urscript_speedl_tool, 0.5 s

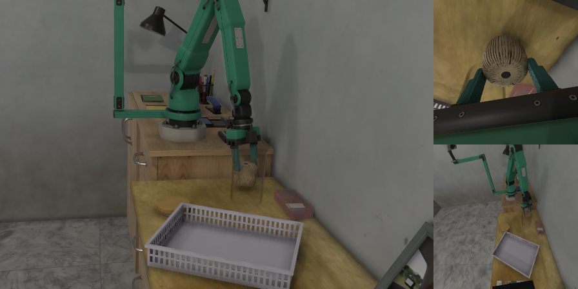R 123 493 1444, 14 98 -15, 74 0 68, 69. Camera 1314, 2 28 96, 100 -6 0

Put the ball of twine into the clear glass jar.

speedl(in_tool([-0.052, -0.003, -0.230, 0.00, 0.00, 0.00]), a=5)
rq_move(115)
